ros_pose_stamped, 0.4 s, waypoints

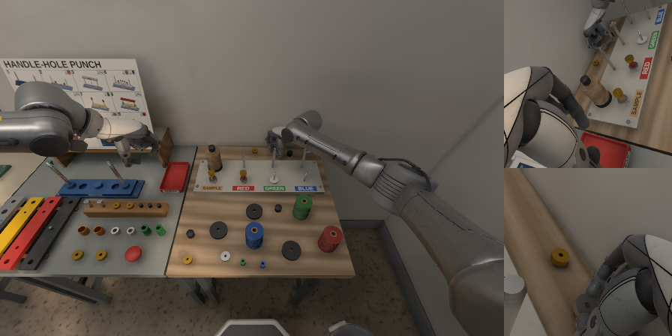R 793 -91 18, -5 11 -99, 83 56 2, 11, tips 17 32 122, 18 70 123, 7 47 69, -11 45 61. L 549 299 223, 0 0 -100, -70 71 0, 12, tips 16 -31 122, 18 -71 123, 7 -47 80, -11 -43 71. Base. Head 0 48. Camera 136 2 648, 67 0 -75, 0 -100 0
right_pose: {position: {x: 0.7934, y: -0.0913, z: 0.0177}, orientation: {x: -0.466, y: -0.883, z: -0.037, w: 0.047}}
right_gripper: {position: 0.0108}
right_thumb: {thumb_x: 0.0166, thumb_y: 0.0315, thumb_z: 0.1220}
right_index: {index_x: 0.0183, index_y: 0.0697, index_z: 0.1229}
right_middle: {middle_x: 0.0067, middle_y: 0.0474, middle_z: 0.0692}
right_ring: {ring_x: -0.0107, ring_y: 0.0452, ring_z: 0.0611}
left_pose: {position: {x: 0.5495, y: 0.2991, z: 0.2227}, orientation: {x: 0.381, y: -0.925, z: 0.002, w: 0.002}}
left_gripper: {position: 0.0122}
left_thumb: {thumb_x: 0.0164, thumb_y: -0.0308, thumb_z: 0.1220}
left_index: {index_x: 0.0179, index_y: -0.0714, index_z: 0.1233}
left_middle: {middle_x: 0.0070, middle_y: -0.0471, middle_z: 0.0804}
left_ring: {ring_x: -0.0108, ring_y: -0.0433, ring_z: 0.0713}
base: {forward: 0.0000, left: 0.0000, turn_left: 0.000}
head: {pan: -0.002, tilt: 0.837}

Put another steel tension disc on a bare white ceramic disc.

right_pose: {position: {x: 0.7629, y: -0.0899, z: 0.1008}, orientation: {x: -0.479, y: -0.876, z: -0.035, w: 0.050}}
right_gripper: {position: 0.0000}
right_thumb: {thumb_x: 0.0166, thumb_y: 0.0366, thumb_z: 0.1208}
right_index: {index_x: 0.0190, index_y: 0.0653, index_z: 0.1212}
right_middle: {middle_x: 0.0067, middle_y: 0.0484, middle_z: 0.0677}
right_ring: {ring_x: -0.0107, ring_y: 0.0463, ring_z: 0.0606}
left_pose: {position: {x: 0.5485, y: 0.2990, z: 0.2233}, orientation: {x: 0.381, y: -0.925, z: 0.002, w: 0.001}}
left_gripper: {position: 0.0126}
left_thumb: {thumb_x: 0.0163, thumb_y: -0.0308, thumb_z: 0.1220}
left_index: {index_x: 0.0178, index_y: -0.0712, index_z: 0.1233}
left_middle: {middle_x: 0.0062, middle_y: -0.0472, middle_z: 0.0803}
left_ring: {ring_x: -0.0108, ring_y: -0.0433, ring_z: 0.0707}
base: {forward: 0.0001, left: 0.0000, turn_left: 0.000}
